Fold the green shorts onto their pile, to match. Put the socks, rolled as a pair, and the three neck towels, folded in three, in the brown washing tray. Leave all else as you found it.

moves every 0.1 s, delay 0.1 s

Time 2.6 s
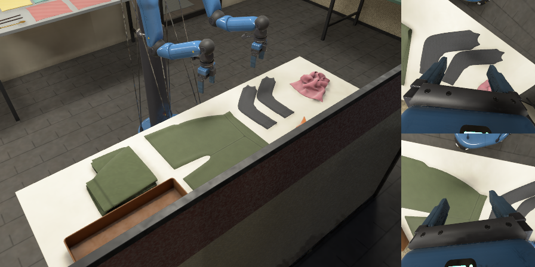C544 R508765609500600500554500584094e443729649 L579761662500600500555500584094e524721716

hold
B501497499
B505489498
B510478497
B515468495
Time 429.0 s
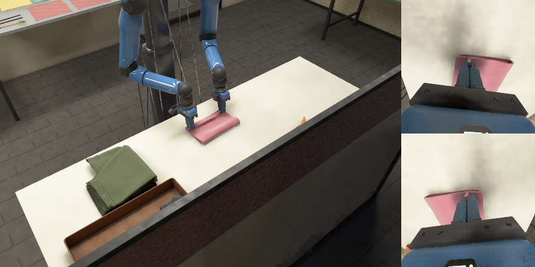C544 R487806574511599487438517577006e409738616 L530807609510599487562483423006e511739695

hold
R499500501500500500506 L499499501500500500506
R497499504 L497499503
R495498506500500501525 L495498506501500500525
R494497507 L495496506
R495495507501499501534 L495495505501501500526
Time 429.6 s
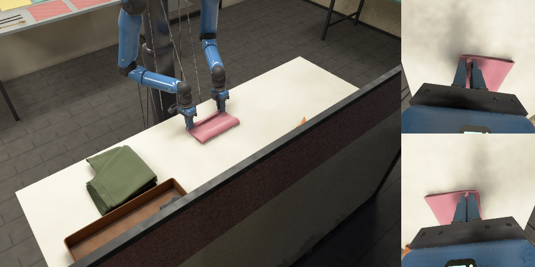C544 R486806576510599487438516577013e408738616 L529806611510599488562484423021e511739696

R497494505502499502500 L495494504502501501500
R498492504502500502512 L496492503502500502506
R499491504502500502500 L497490502502500502500
R499489504502500502506 L497489502502500502506
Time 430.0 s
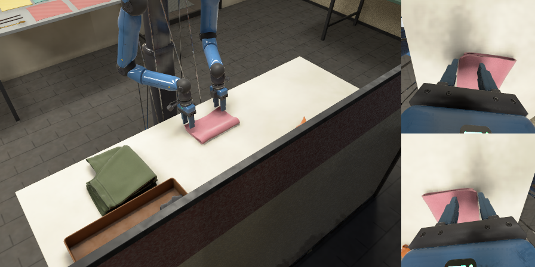C544 R484803578508599489437513577046e407738616 L527803612509599490562487423046e511738697

R499488503502500501500 L497488501502500502500
R499489502502500501503 L498489501502500501504
R499491501 L499491501501500501500
R500493500501500501500 L500494500501500501500
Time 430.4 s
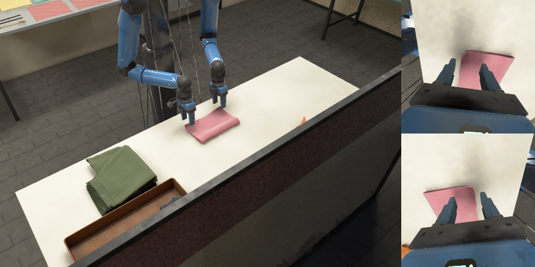C544 R484798579506600492437510577055e407738616 L526798613506600493562490422056e511738697

L500497500
hold
hold
hold
R500505501 L501505501
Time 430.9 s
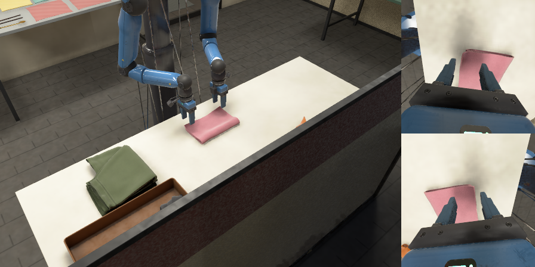C544 R484797579505600493437509577055e408738616 L526797613506600493562491422056e511739696

R500510501 L501510502499499500497
R500514501 L501515502
R501517501499501499500 L501517501
R501519500 L500518501
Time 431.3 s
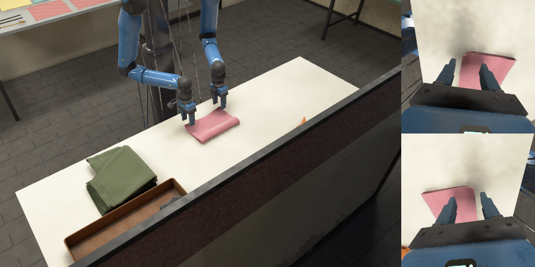C544 R484801580505600493437509577055e408738616 L526801614506600493563491423053e511738697

R499518500 L500518500499500499500
R499515500 L500516500
R500512500 L500512500
R501506500 L500506500
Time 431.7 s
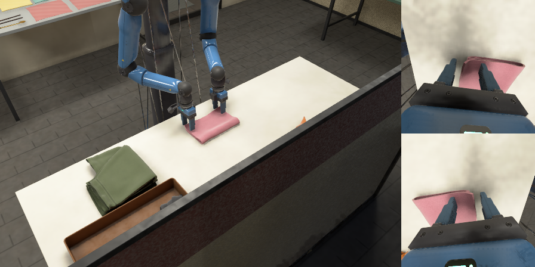C544 R484809580506600492438510578055e408738615 L526809614507599492563490423053e511738697

R500502500
hold
hold
R501501499500500500494 L500501499500500500496
R501501498500500500489 L501501498500500500491
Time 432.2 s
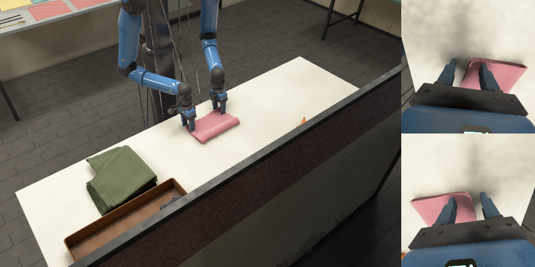C544 R484810580506599492438510578055e408738615 L526810614507599491563489423053e511738697

R502501498500500499500 L502501498500500500500
R502501498499500499484 L502501498499500500486
R501501498 L502501498
R501501498500499500495 L502501499500500500495
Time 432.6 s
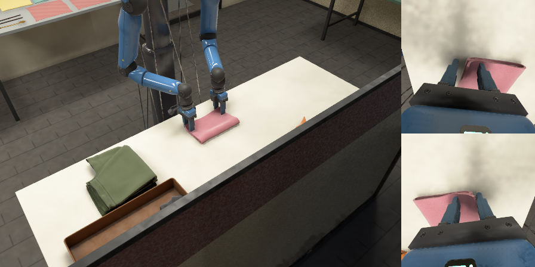C544 R485810579508599490438512578039e408738615 L527810613508599490563488423039e511738696

R502501498 L502501498
R502501498501500501495 L502501498501500500495
R502501497 L502501498
R502501497500500500495 L502501498501500500495
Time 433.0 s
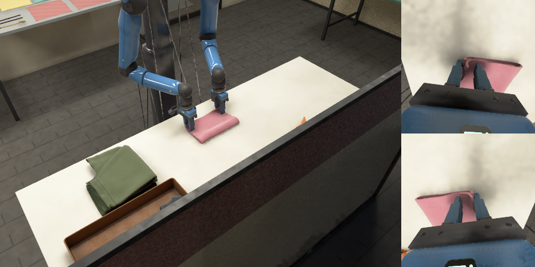C544 R485810578508599490438512577029e409738615 L528810612508599490563487423029e511739696

R502501498500500500500 L502501497
R501501498500500500495 L502501498500500500496
R502501497 L502501498
R502501498501500501495 L502501498500500501494
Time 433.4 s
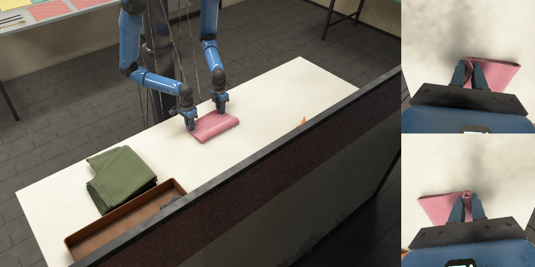C544 R486810577508599490438513577020e410739615 L528810611508599490563487423020e511739695

R502501498 L502501498
R502501498500500500500 L502501498501500500500
R501501498
hold
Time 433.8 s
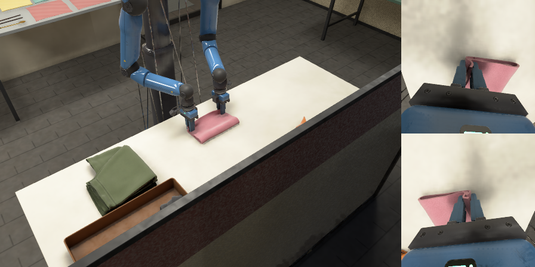C544 R487810576508599490438512577016e411739615 L529810610508599490563488423015e511739694

hold
R500501500500500500492 L500501500500500500492
R500501500500500500492 L500501500500500500492
R500501499500500500492 L501501500500500500492
L501501500500500500494
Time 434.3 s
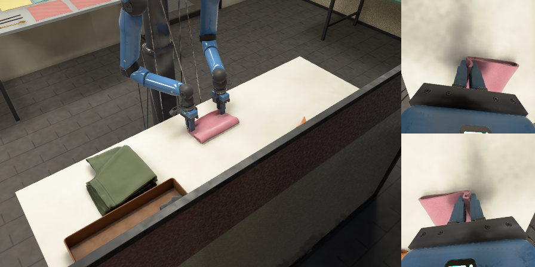C544 R487810576508599490438513577010e411739615 L529810610508599490563487423008e511739694

R500502500500500501495
R500502500500500501495 L500501499
R501502500501500500500
hold
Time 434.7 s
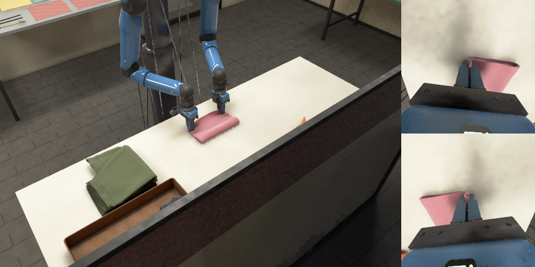C544 R487809576507599490438512577008e411739615 L529810610508599490563487423008e511739694

hold
hold
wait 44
R502495497500500500500 L502494498
R503488495 L504487496
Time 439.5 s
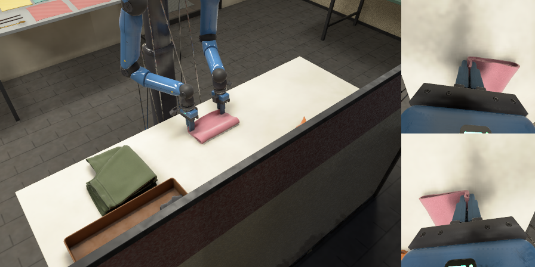C544 R487809576508599491438512577008e411739615 L529809610508599490563487423008e511739693

R505483494 L506482494
R506479492499500499500 L506479492
R507477491 L507478491
R508477490499500499500 L508476490499500499500
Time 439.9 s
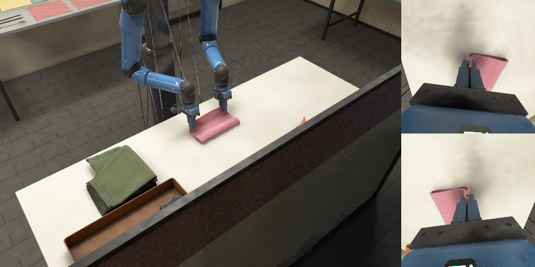C544 R489801573508599490438513577007e413739615 L532801607508599490563487423007e511740692

R510475488498500499500 L510474488
R512474485498500499500 L512474486498500499500
R514473483498500499500 L514474483498500498500
R515472481498500498500 L515473480498500498500
